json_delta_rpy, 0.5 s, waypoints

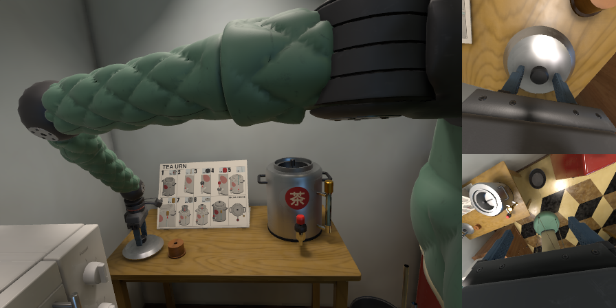R 687 1 704, 0 0 -100, 0 -100 0, 110. L 498 933 50, 0 0 -100, -95 -30 0, 57. Base. Camera -262 317 595, 93 27 -25, 26 -96 -8

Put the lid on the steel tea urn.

{"right": {"position": {"x": -0.4, "y": -0.1, "z": 0.3}}, "left": {"position": {"x": -0.1, "y": -0.1, "z": 0.2}, "grip": 0.18}}
